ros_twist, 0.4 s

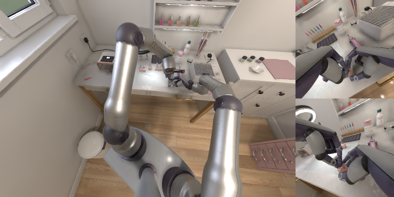R 562 216 33, -48 69 -55, 82 57 0, 28, tips 17 31 137, 25 78 139, 5 74 138, -11 29 75. L 560 224 65, -4 -20 -98, -86 -49 14, 0, tips 14 -43 135, 22 -50 134, 6 -32 79, -11 -28 70. Camera 24 41 678, 41 31 -86, 61 -79 0

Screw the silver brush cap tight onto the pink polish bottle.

right_twist: {linear: {x: 0.000, y: 0.000, z: 0.000}, angular: {x: 0.00, y: 0.00, z: 0.00}}
right_gripper: {position: 0.013}
right_thumb: {thumb_x: -0.002, thumb_y: -0.003, thumb_z: 0.000}
right_index: {index_x: 0.000, index_y: 0.000, index_z: 0.000}
right_middle: {middle_x: 0.000, middle_y: 0.002, middle_z: 0.002}
right_ring: {ring_x: 0.000, ring_y: 0.000, ring_z: 0.008}
left_twist: {linear: {x: 0.000, y: 0.000, z: 0.000}, angular: {x: 0.00, y: 0.00, z: 0.00}}
left_gripper: {position: 0.000}
left_thumb: {thumb_x: 0.000, thumb_y: 0.000, thumb_z: 0.000}
left_index: {index_x: 0.000, index_y: 0.003, index_z: 0.000}
left_middle: {middle_x: 0.000, middle_y: 0.000, middle_z: 0.000}
left_ring: {ring_x: 0.000, ring_y: 0.000, ring_z: 0.000}
